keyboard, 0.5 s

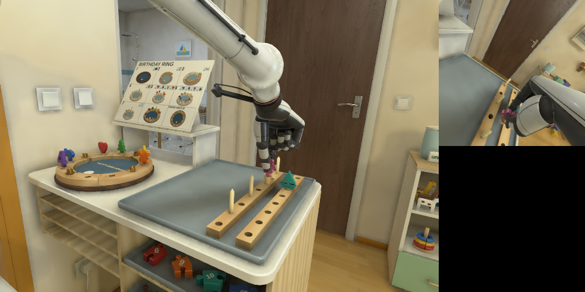R 146 210 673, 4 100 6, 57 -8 82, 0, tips 21 54 176, 23 77 178, 9 62 91, -14 58 81, -31 58 73. Base. Camera 326, 1 24 97, 100 -4 0

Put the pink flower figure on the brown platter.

> a83 r5 w20 middle 0 2 -2 ring -1 1 0 little 0 1 -1
